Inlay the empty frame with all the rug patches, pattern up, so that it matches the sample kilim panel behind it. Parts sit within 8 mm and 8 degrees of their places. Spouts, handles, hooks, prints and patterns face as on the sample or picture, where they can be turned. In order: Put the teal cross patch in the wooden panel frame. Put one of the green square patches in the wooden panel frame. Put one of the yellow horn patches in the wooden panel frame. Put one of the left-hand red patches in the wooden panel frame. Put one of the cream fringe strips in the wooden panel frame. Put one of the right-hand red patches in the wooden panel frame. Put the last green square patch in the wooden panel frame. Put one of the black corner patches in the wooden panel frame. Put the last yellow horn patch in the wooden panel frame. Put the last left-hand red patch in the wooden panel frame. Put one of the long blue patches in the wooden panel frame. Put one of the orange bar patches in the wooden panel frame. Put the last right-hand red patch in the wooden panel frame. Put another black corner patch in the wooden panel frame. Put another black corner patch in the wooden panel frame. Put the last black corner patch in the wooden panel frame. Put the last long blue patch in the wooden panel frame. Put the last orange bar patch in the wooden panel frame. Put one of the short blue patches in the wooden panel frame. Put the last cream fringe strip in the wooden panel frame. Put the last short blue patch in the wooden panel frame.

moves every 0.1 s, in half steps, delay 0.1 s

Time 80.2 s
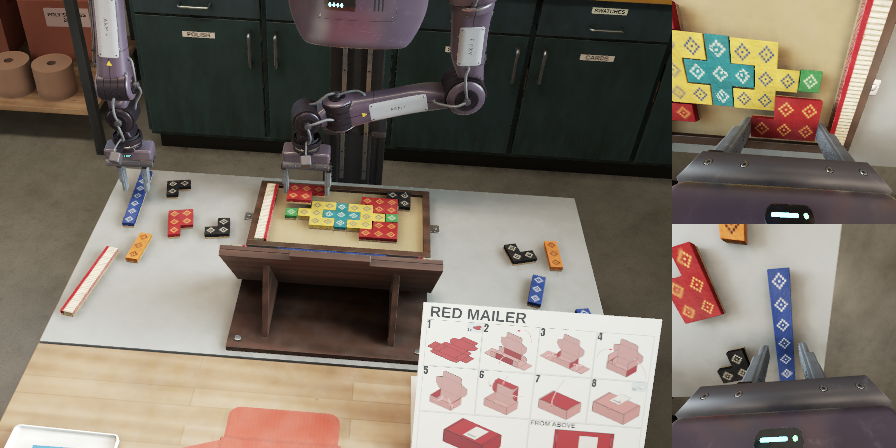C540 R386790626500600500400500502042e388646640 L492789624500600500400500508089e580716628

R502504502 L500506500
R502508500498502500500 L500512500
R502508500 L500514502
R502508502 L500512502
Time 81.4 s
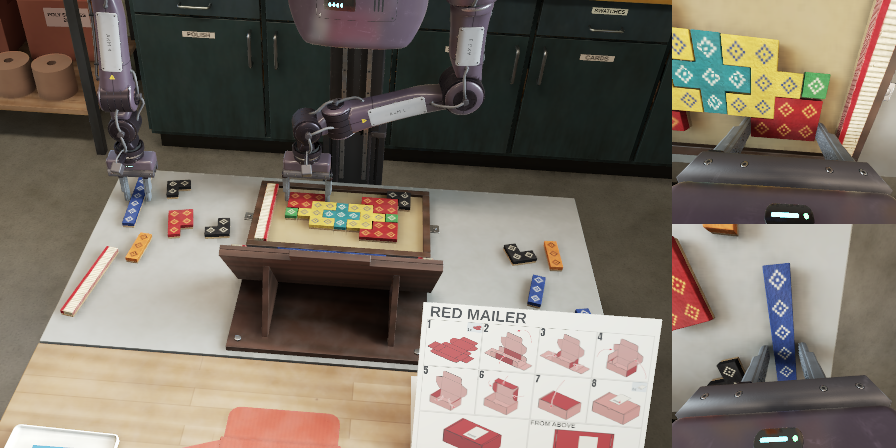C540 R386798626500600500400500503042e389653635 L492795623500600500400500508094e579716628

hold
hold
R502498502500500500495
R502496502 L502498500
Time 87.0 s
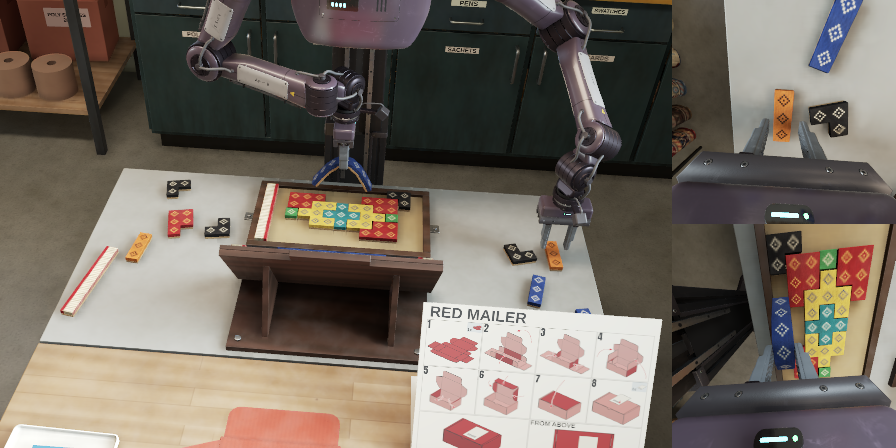C540 R514771630500600500491500400029e436710646 L636791579500600500400500506041e633685645

R504536500
R500550502
R498566502 L500502500500498500500
R496576502 L500508500
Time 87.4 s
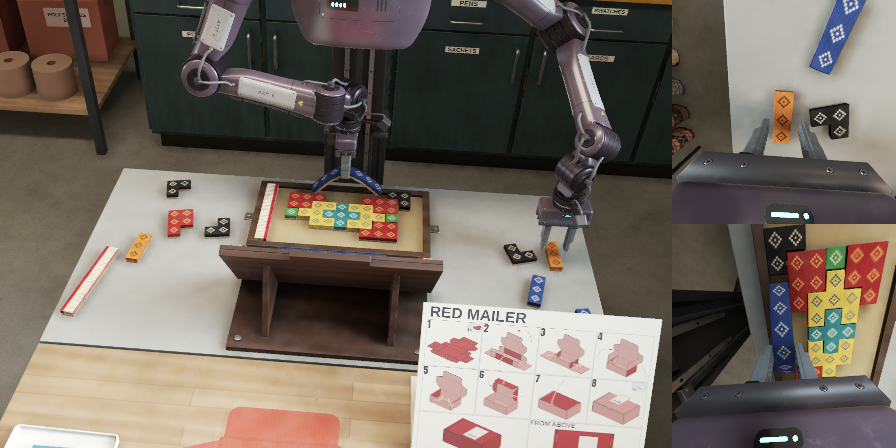C540 R515782630500600499491499400029e434710624 L636792579500600500400500505041e633686645

R496566500 L498516502
R498546502 L498520502498498500500
R498526504 L498520502
R498512504500498500500 L498516502
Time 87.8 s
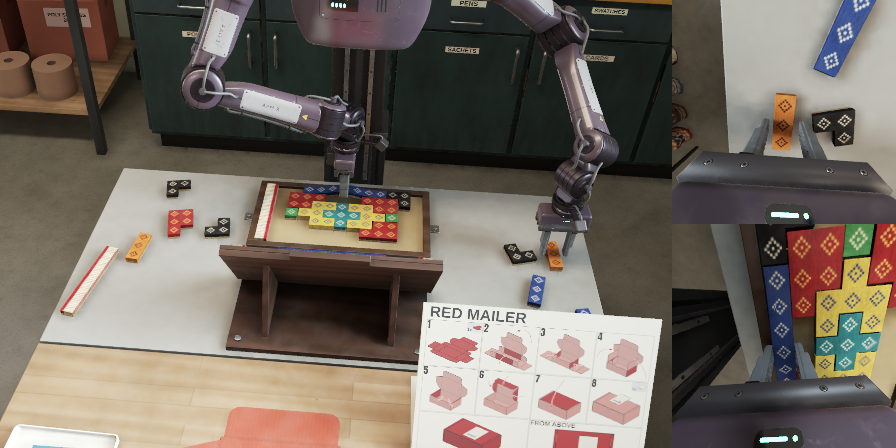C540 R515793630500600500491500400029e436708613 L636796578500600500400500504041e632688644

L498508502
R498500502500500500512 L498502500500500500484
hold
hold
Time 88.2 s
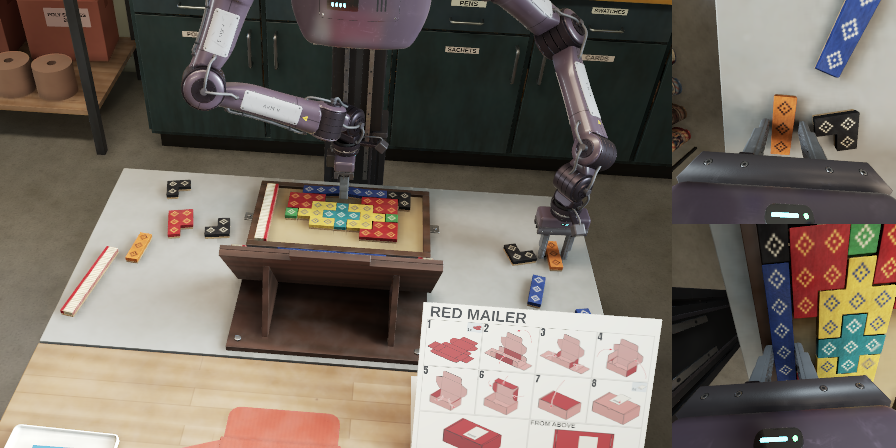C540 R515794630500600500492500400029e436708613 L636798578500600500400500503041e631689643

hold
hold
hold
L498496502500500500495
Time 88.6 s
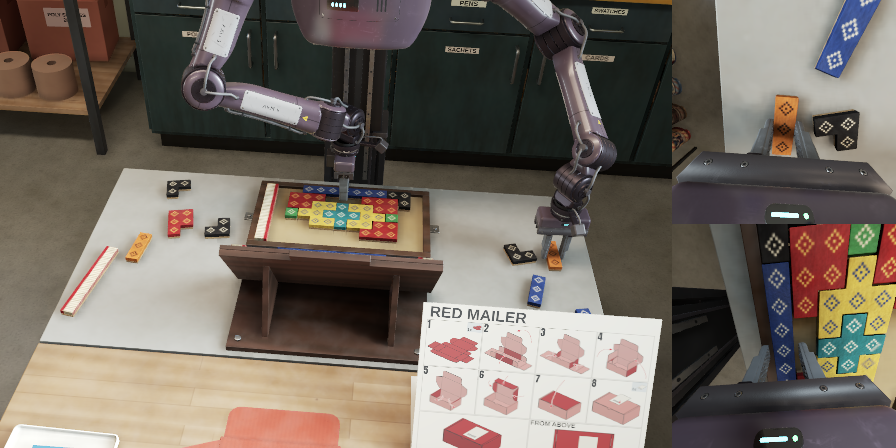C540 R514794630500600500492500400041e436708613 L636798578500600500400500503029e631689643

R498490502 L498486502
R498476502 L498474502
R494466500500504500500 L494466504500502498500
R486464499500510500540 L483462507500506500500
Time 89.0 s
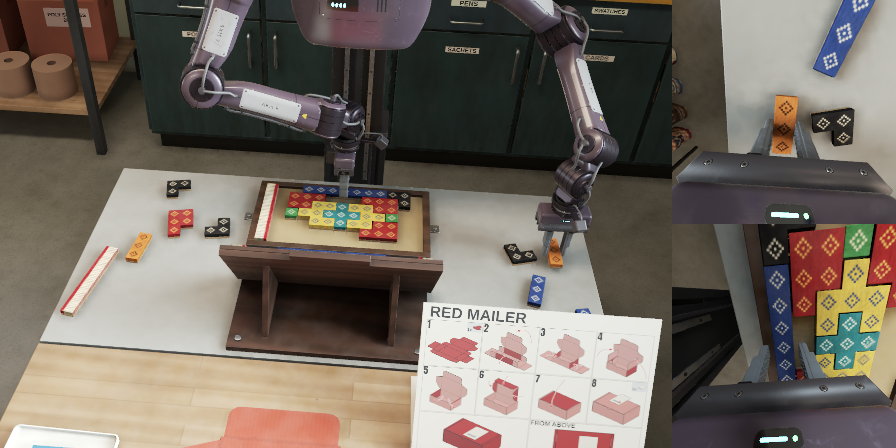C540 R514789630500600500491500400041e434708616 L636793579500600500400500504029e633687645

R467476495500524500540 L457462515500516500500
R447490488500542500540 L432468526500526500500
R430496483500556500540 L412472533500532500500
R422498480498562500540e429456510 L399476536500536500500
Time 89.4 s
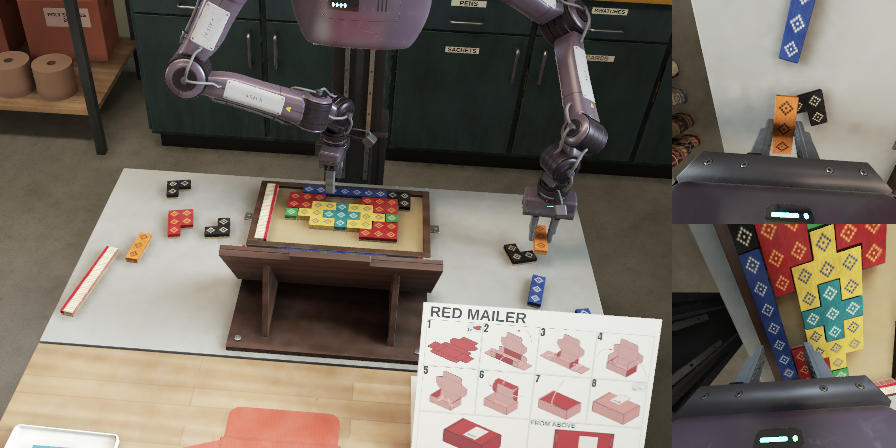C540 R504786627500600500462500407069e423703622 L622786583500600500402500522029e634682650

R420500480498564500533e431450512 L393480539500540500500
R422500478500566498500e433448521 L395482539500540500500
R420500480500566498500e438444531 L397488538500540502500
R420500480500564500500e446444532 L395496539500540502500
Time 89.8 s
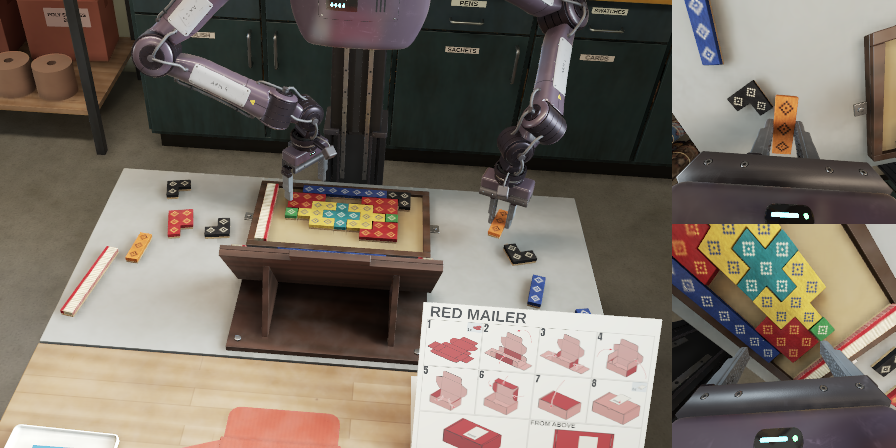C540 R486786622500600500422500438102e408692626 L599782592500600500414500550029e633681653

R420500480500564500500e454446532 L393498539500540500500
R420500480500566500500e458448529 L395500539500538500500
R420500480500566500500e464448525 L395500539498538502500
R420500478500564500500e470448520 L395498539498540502500
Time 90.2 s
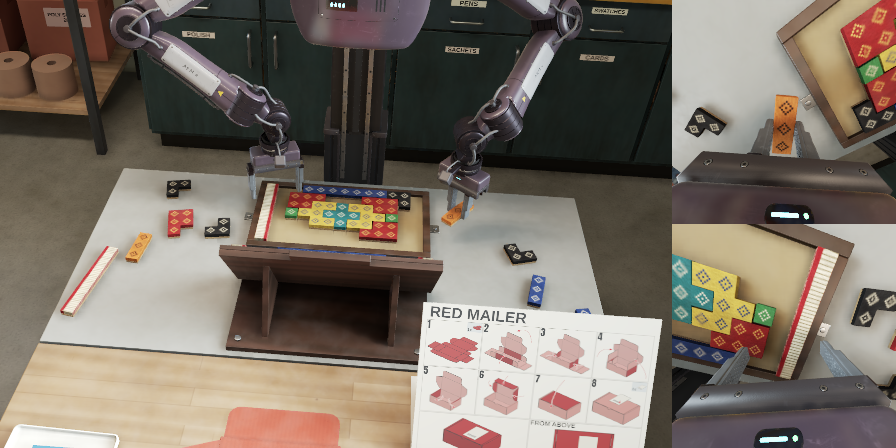C540 R468786617500600500401500484102e398680633 L575782600500600500433500574029e630686652

R420500480500564500500e473448516 L397498538500540500500
R420500480500566500500 L397500538500540500500
R422500480500566500500 L395500539500540502500
R422500480500564500500 L397500540500540502500
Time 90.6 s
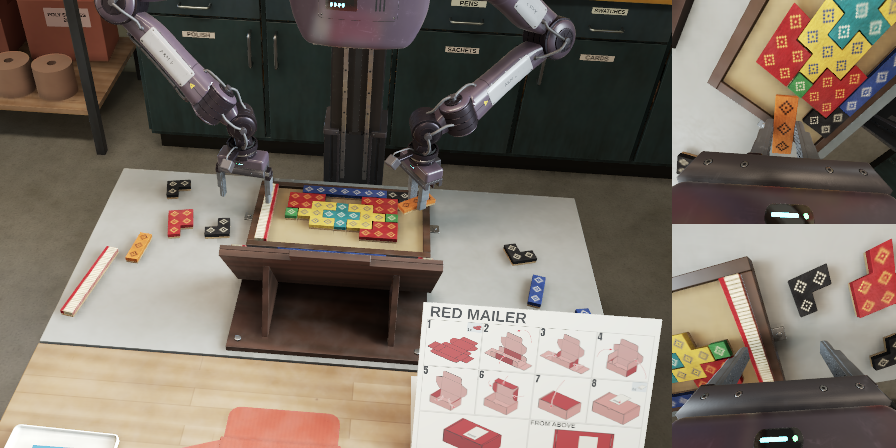C540 R450786612500600500406500534102e393668636 L552782608500600500459500591029e626694644

R422500480500564500500 L397500542500540500500
R422500480500566500500 L397500542500540500500
R422498480500566500500 L397500542500538502500
R422500480500566500500 L401500540502538502500
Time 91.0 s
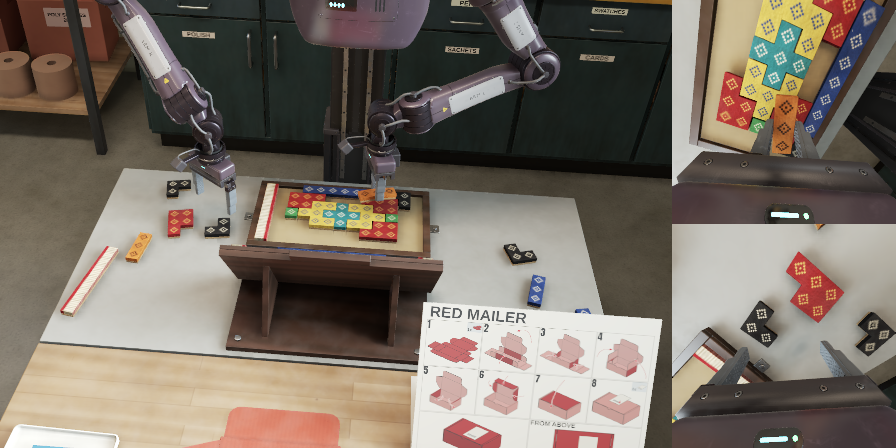C540 R433786607500600501434500575102e390660637 L529782616500600499488501599029e614705630

R422506482500564502500 L418504535502532500500
R428508482500560502500 L440510527500524500500
R451508486500544500500 L467512515500514502500
R473506492500526500500 L491508507
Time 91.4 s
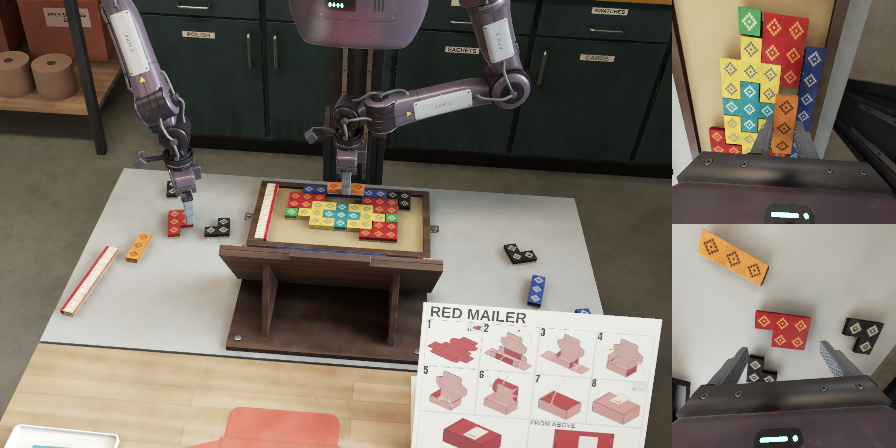C540 R417788603500600501472499596102e389657638 L514784621500600500507500600029e602712626

R484506495498518500500 L500506504
R484506497498516500500e503510512 L500508504
R486506499500512500500e503512514 L498508502
R490508503500508502500e505516510 L500508502500502500500
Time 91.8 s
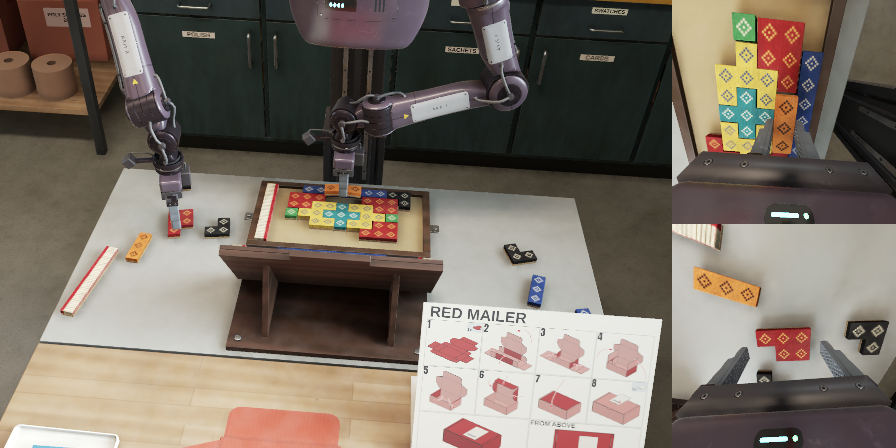C540 R413789603501600501484500599102e390658639 L514786622500600500507500600029e601712625

R496506498e503510508 L500506502
R500504502500500500500e502508504 L502504502
hold
hold
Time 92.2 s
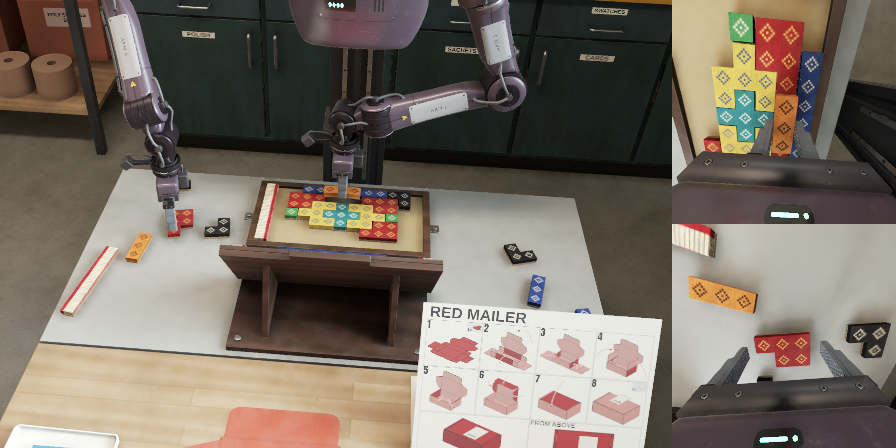C540 R412791602500600500486500599102e390660640 L514787622500600500508500600029e601712625

hold
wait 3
R504498500 L502500502
R506496500 L504502502
hold
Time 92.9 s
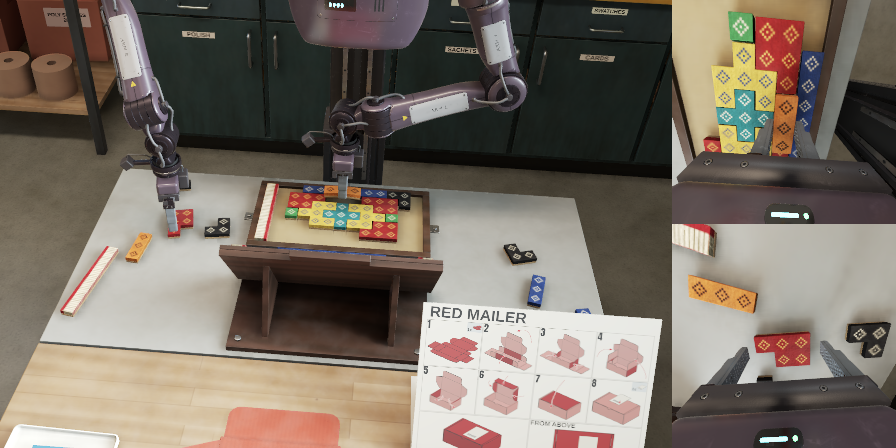C540 R413791602500600500486500599102e390660640 L514787622500600500508500600029e601712625

R502498502
hold
hold
R500508502500502500500 L504506502
R500518500 L506512502498498500500
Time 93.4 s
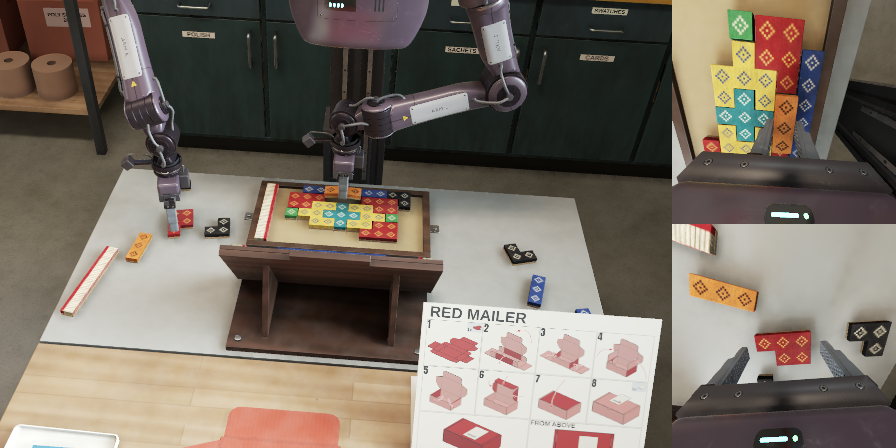C540 R413791602500600500486500599102e391660641 L514788622500600500508500600029e601712624

R500524498 L506514500
R500524500 L504512500500500500500
R500522500 L502510502
R502516502 L500510504
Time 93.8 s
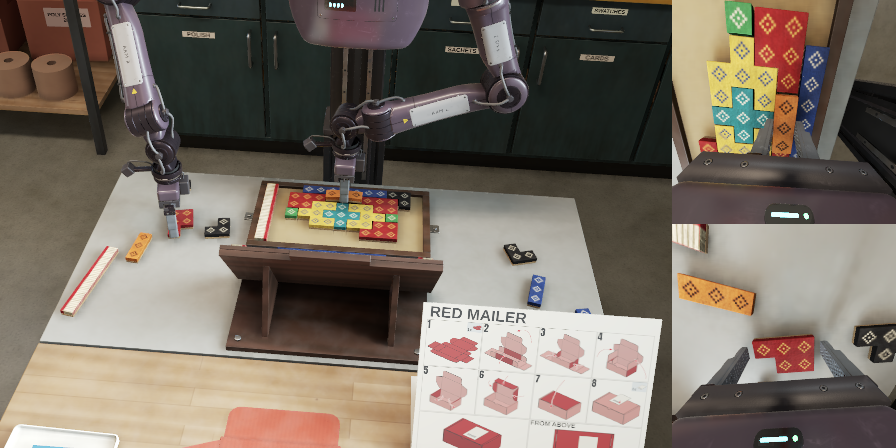C540 R413796602500600500486500599102e392666641 L515791622500600500507500600029e601712623

R502508502 L500506502
R502502502500502500484 L502502500500500500510
L502500500500500500505
hold
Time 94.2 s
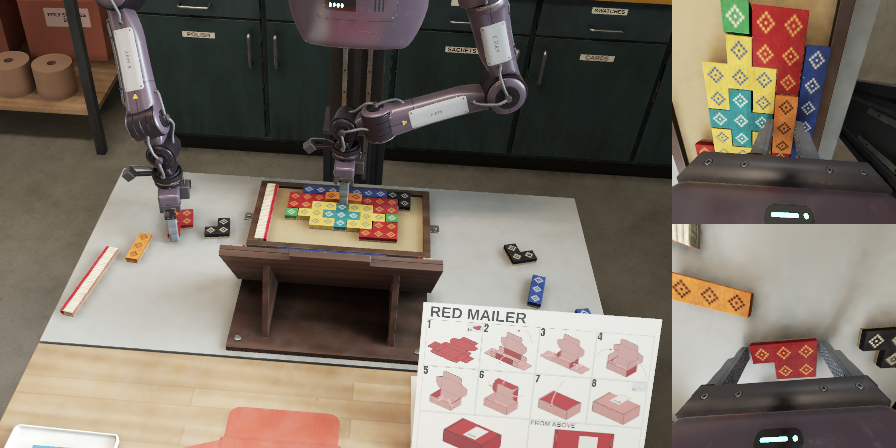C540 R413798602500600500487500599102e393667641 L515792622500600500507500600029e601712623

hold
hold
R500500502500500502495
hold
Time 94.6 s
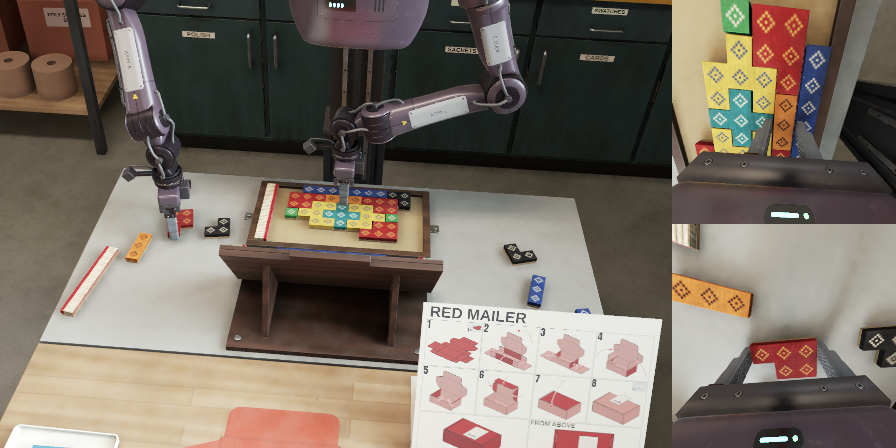C540 R413798602500600500487500599089e393667641 L515792622500600500507500600034e601712623

hold
R502498502 L502498502
R502488502 L502488502
R502476502 L504476502
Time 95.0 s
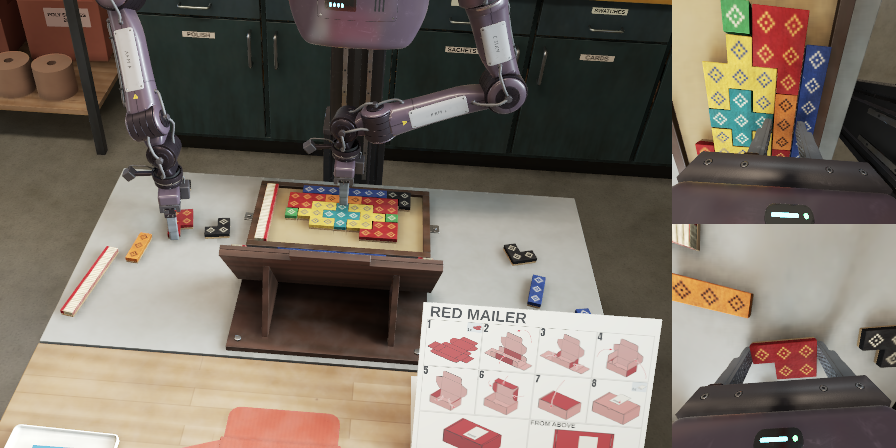C540 R413797602500600501487499599089e392666641 L515791622500600500507500600034e601712623

R506466502500496500500 L508472499
R516460501500492500500 L518474497500498500538
R538462497500482500500 L543482485500496500500
R560468495500472500500 L568494474500494500500
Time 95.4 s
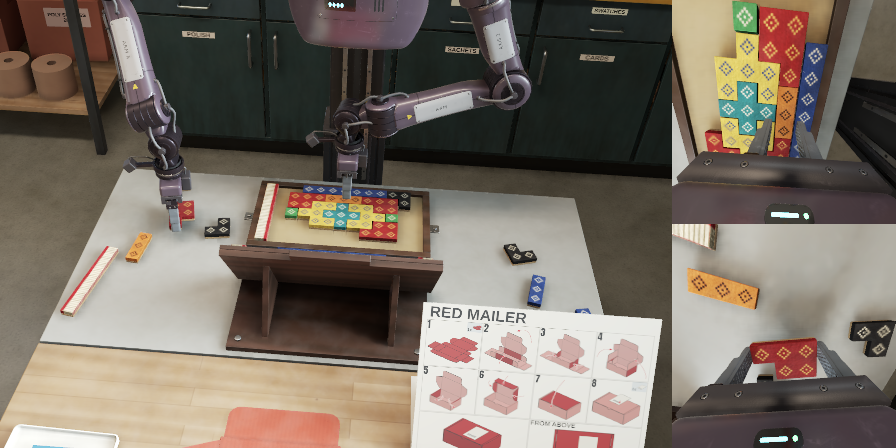C540 R416790601500600501480499598089e391661640 L519785620500600500506500600034e606710626

R578472492500462500500 L589500465500494500500
R590476491500456500500 L603500460500492500500
R592482491500454500500 L607500457500492500500e568452521
R592486493500452500500 L605500458498492500500e561452515
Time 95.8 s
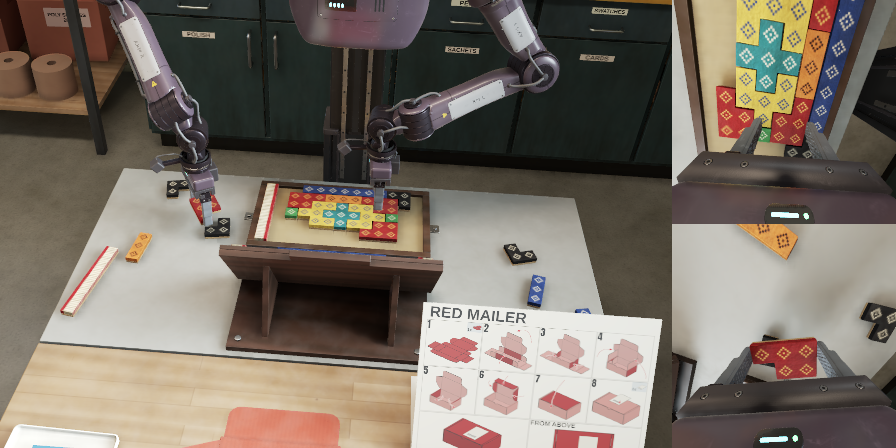C540 R435785599500600500450500587089e392666639 L541785611500600500500500600072e621701632

R592494493500452500500 L605500456500490500500e555452514
R592498491500454500500 L605500457500490500500e551450506
R592498491500454500500 L607500457500492500500
R592498491500454500500 L607500457500492500500
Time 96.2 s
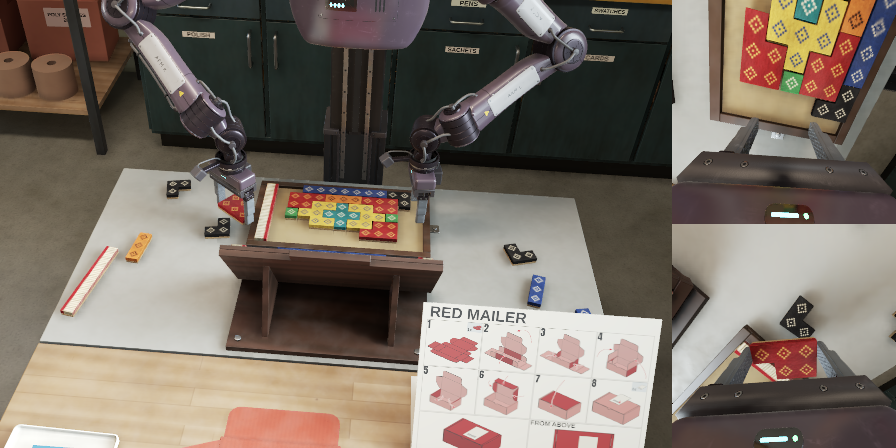C540 R455784597500600500422499563089e399680636 L564785601500600500494500600072e633689633

R592498491500454500500 L605500457500490500500
R592500493500454500500 L605500457500490500500
R590500493500454500500 L605500457500492498500
R586500493500456500500e555550459 L603500458500492498500
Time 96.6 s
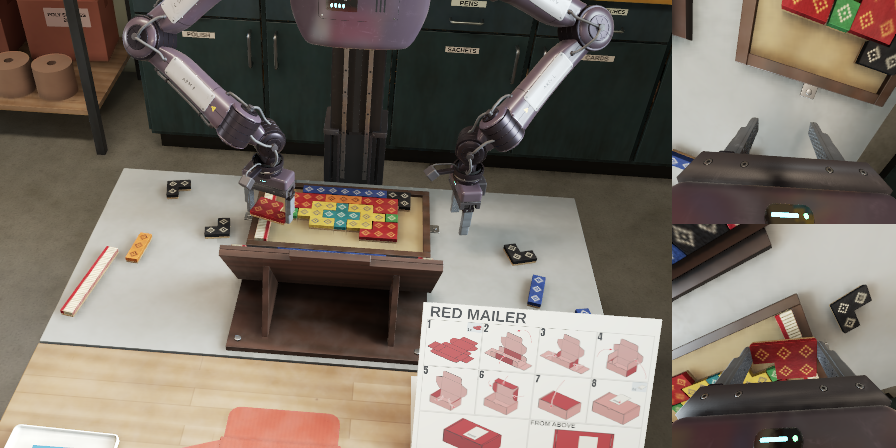C540 R475784594500600500405499531089e410694630 L588786591500600500487500599072e642676629

R572506494500464500500 L603506458500492500500
R552512496500474500500 L599510460500492500500
R530514500500484498500 L582512467498492500500
R512514501498492498500 L560514475
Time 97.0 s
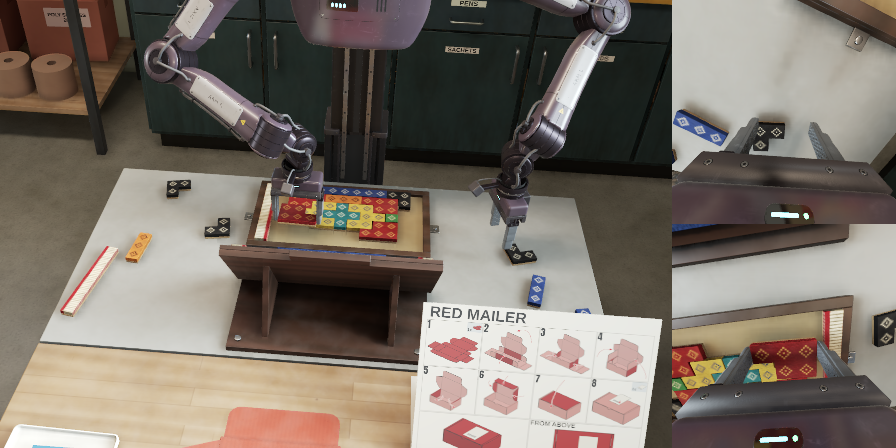C540 R488786593500600501400500510089e419701624 L609788582499600500480500598072e646668626

R500512502 L535512487500498498500
R496510502500500500500 L514508495
R498506502 L502504500
R500504502 L500502502
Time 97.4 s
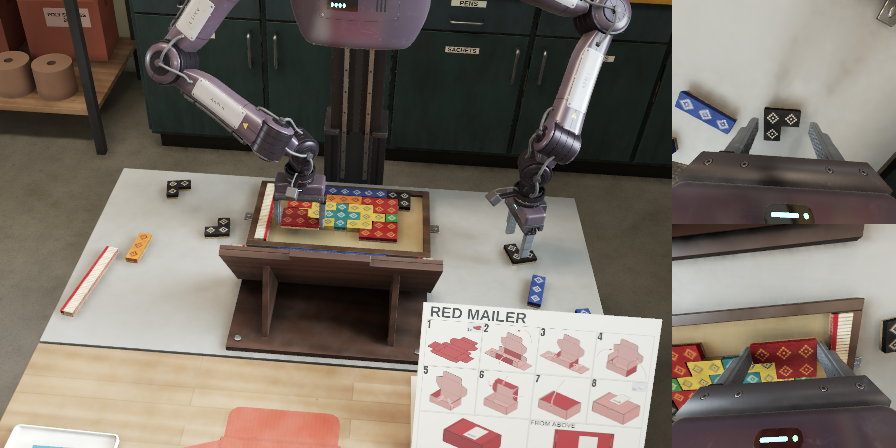C540 R488789593500600500400500508089e419701623 L614790580500600500480500598072e645669626

hold
L498500502
hold
hold
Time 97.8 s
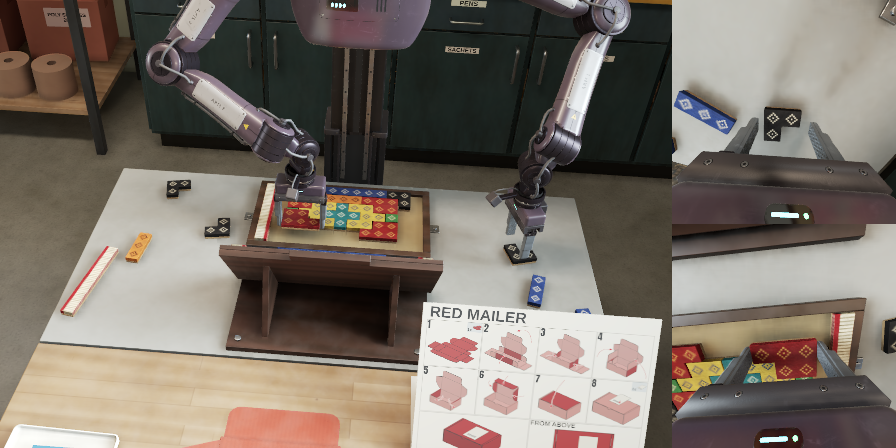C540 R489789593500600500400500508089e419701623 L614790580500600500480500598072e645669626

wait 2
R496500502 L496498502
R494500502
L496498502
hold
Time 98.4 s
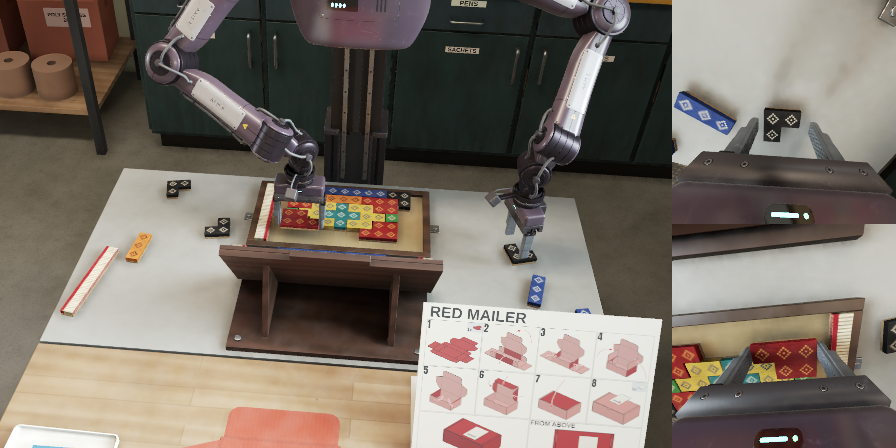C540 R488789593500600500400500508089e418701624 L614790580500600500480500598072e645669626

hold
hold
R500506502 L498502500500498500500
R500514502 L498506500
R500516502 L500508500
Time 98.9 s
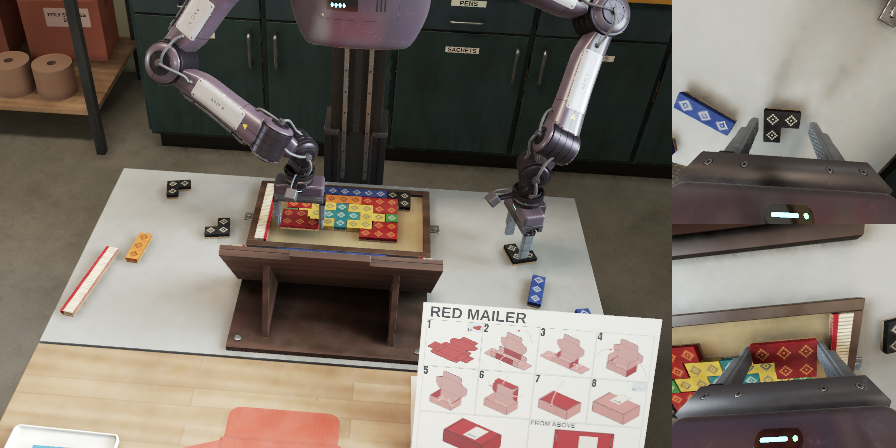C540 R488790593500600500400500508089e419701623 L614791579500600500479500598072e645670626

R498514502 L500510498
R498514502 L498518498
R498516502 L498524500
R500512504 L498522502
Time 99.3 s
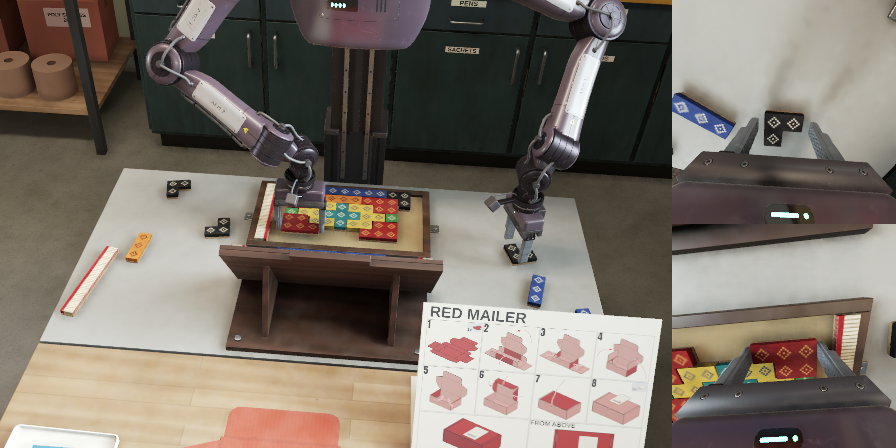C540 R488794593500600500400500508089e419701623 L614795579500600500479500598072e643674626

R505506508 L498516502
L500508502498498500500
R500502504500500500513 L498502502498498500485
L498500502500500500500
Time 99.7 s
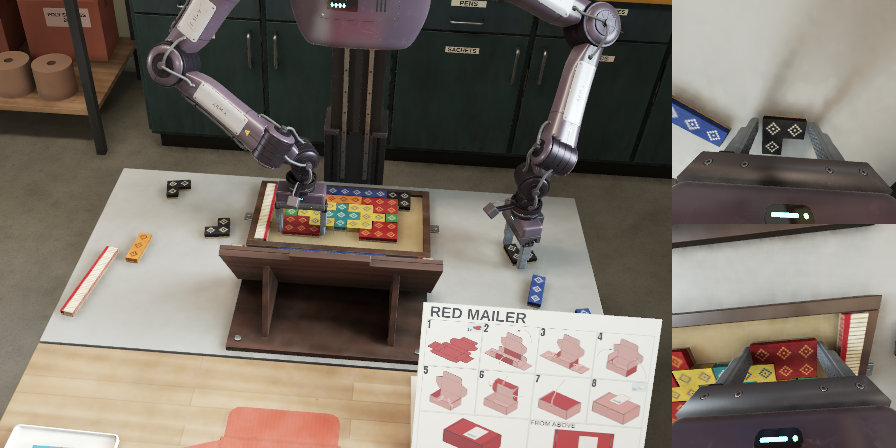C540 R489795594500600500400500508089e419701623 L614798579500600500478500598072e642676627

hold
hold
hold
L500498502500500500496
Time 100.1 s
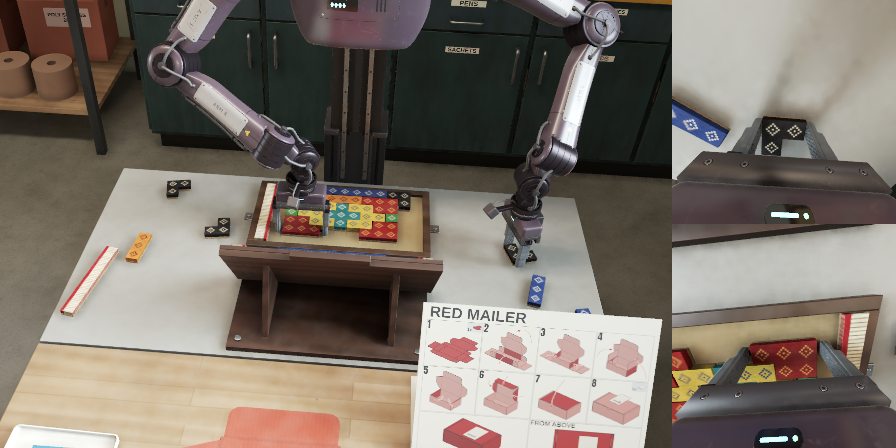C540 R489795594500600500400500508102e420701623 L614798579500600500478500598059e642676627

hold
hold
R498496502 L498496500
R498486502 L498486500
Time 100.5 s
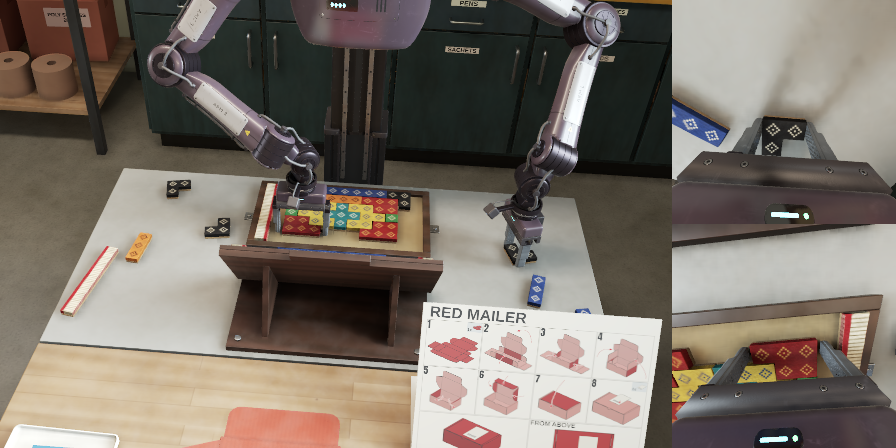C540 R489795594500600500400500508102e420701623 L614798579500600500478500598059e642676627

R498476502 L498474502
R494468500500502500500 L492466503500496500500
R488464503500508500470 L482462503500492500500
R472470504500522500500e481488512 L456464506500478500500
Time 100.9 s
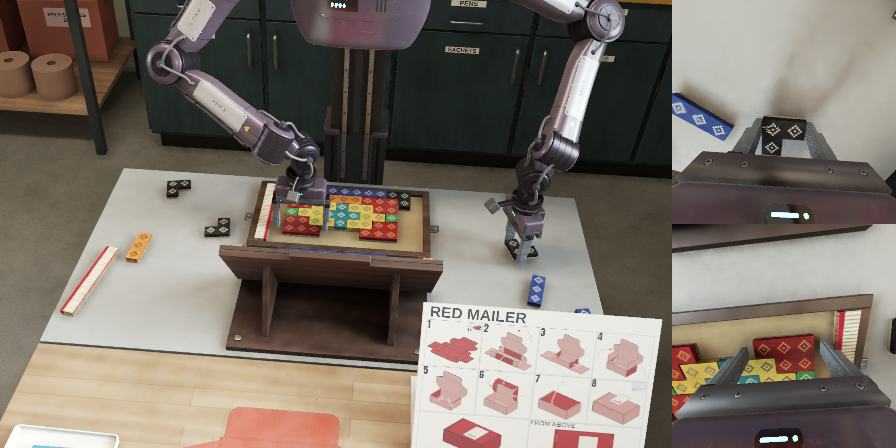C540 R488789594500600500400500510102e418701625 L613792579500600500476500597059e644671626

R456480506500536500500 L428468504500462500500
R444490506500546500500 L404474506500450500500
R437498509500552500500 L392476505500442498500
R435500509498556500500 L388480505500440498500
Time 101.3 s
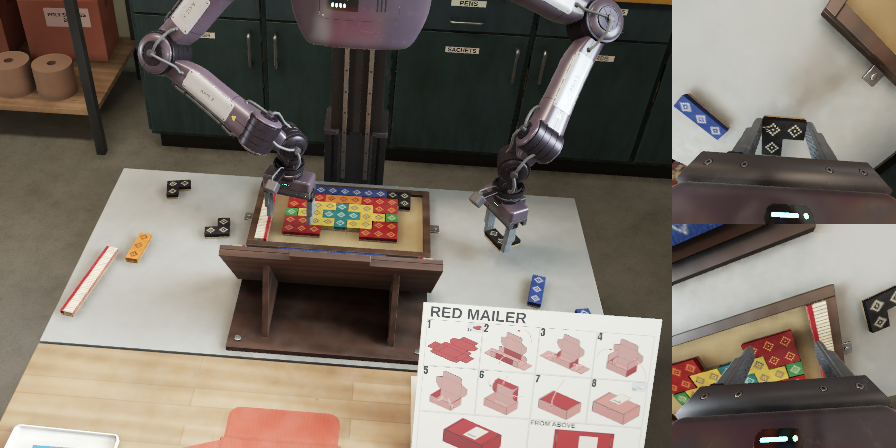C540 R478786595500600500408499538073e411695631 L596786580500600500447500585059e640680628

R434500507498556500500 L388484505500440500500
R434500507500556498500 L388492505500440500500
R434500507500556498500e466458521 L388496505500438500500
R435500509500556500500e469458517 L390498505500440500500
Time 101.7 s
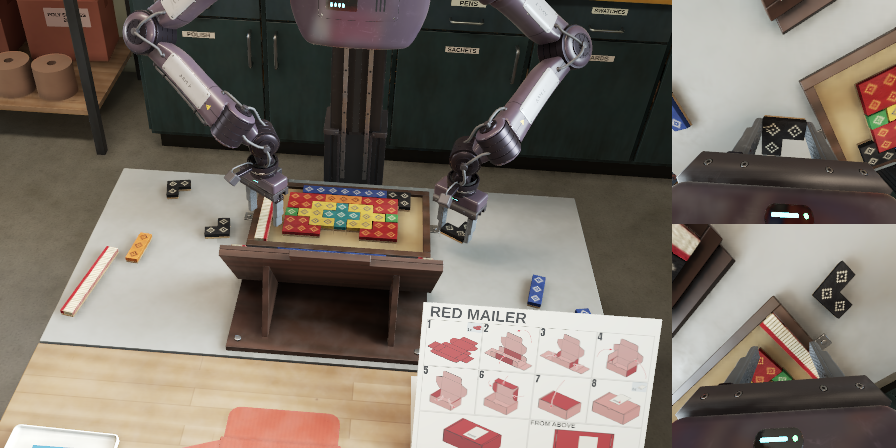C540 R464786597500600500433500574072e403686638 L571783580500600500415501552059e625698630

R436500507500554500500 L394500506500444500500
R443504509500550500500 L416506505500454500500
R446510508500548500500e492482531 L440510505500466500500
R454512506500542500500e508500552 L462514503500478502500
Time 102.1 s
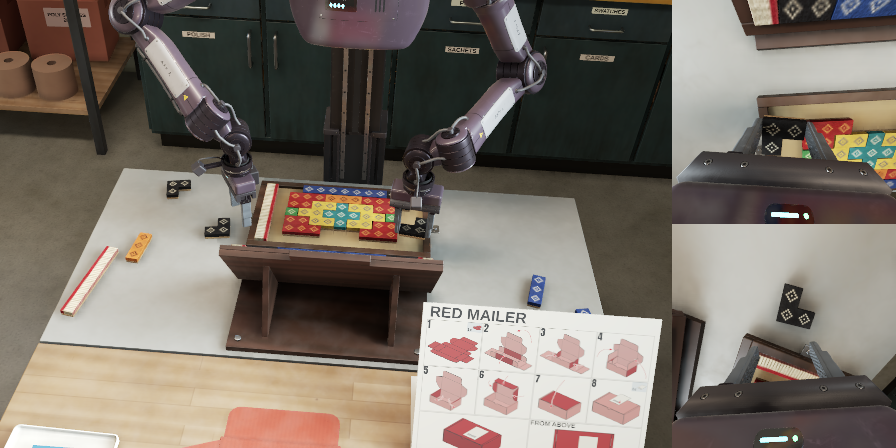C540 R450787598500600500468500595072e399679643 L550784581501600500401501516059e608709633

R462512505500534500500e519512557 L480514502498488502500
R474512506500524502500e519516543 L494514502498494502500
R486510505500512502500e514512525 L502512502500498500500
R494508500e511510515 L502508500
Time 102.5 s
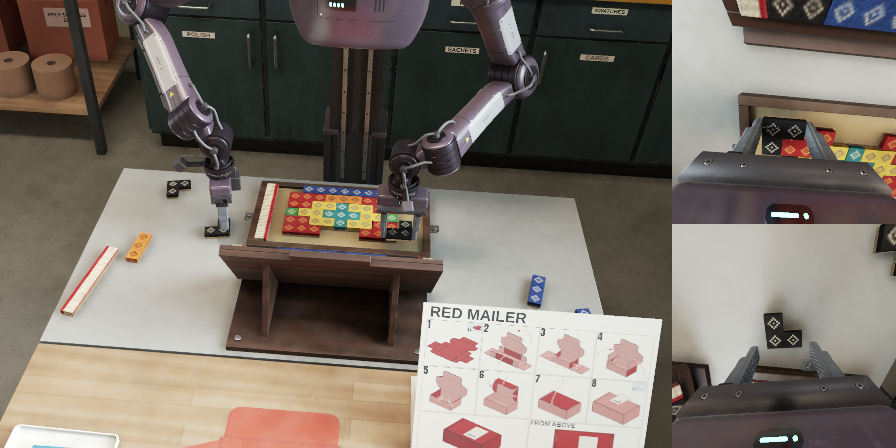C540 R442789599500600500491500600072e402682653 L546787581500600500400500507059e608709631

R500506500e509510511 L500504502
R502502502500500500500e507508507
L502500502
hold
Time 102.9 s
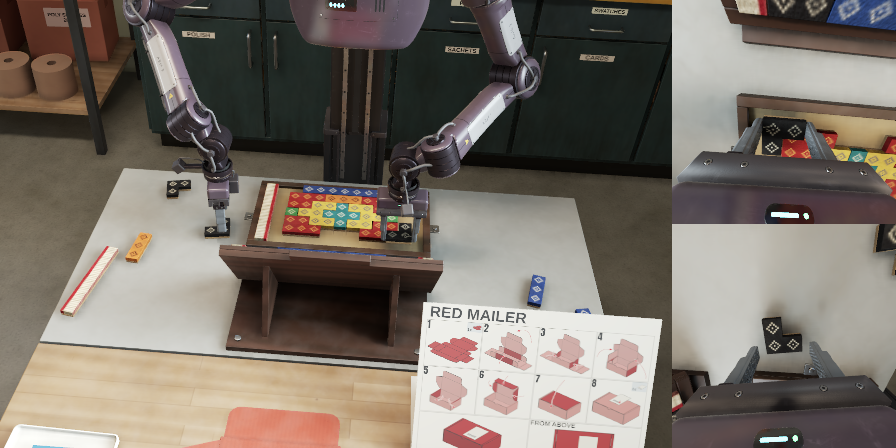C540 R442791599500600501491499600072e404683654 L546788581501600500400501507059e608709631

hold
hold
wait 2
R504498502 L504500502
hold
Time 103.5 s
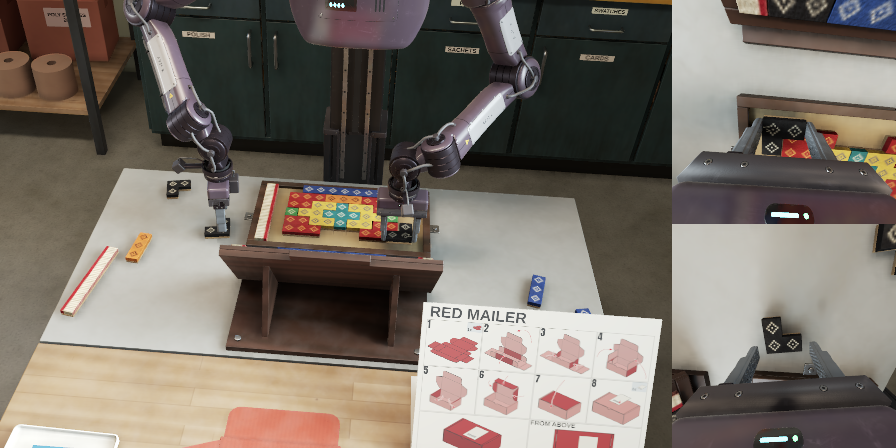C540 R442791599500600501491499600072e404683654 L546788581501600500400501507059e608709631

hold
L502500502
R502504500498500500500 L502506502
R502508500e511510509 L502514502
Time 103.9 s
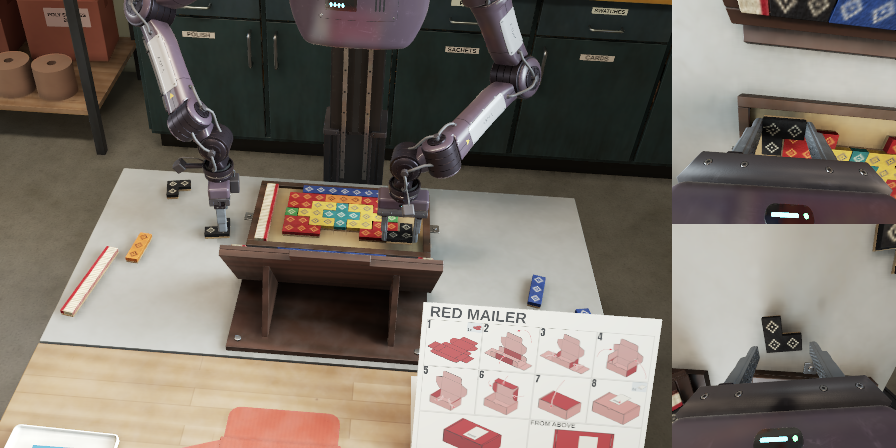C540 R442791599500600500491500600072e404684654 L546789581501600500400501507059e609709630

R502508504e515514513 L502516502
R502508502e515514511 L500516502
R502516500e517516509 L500514500
R502522502e519518509 L500514502
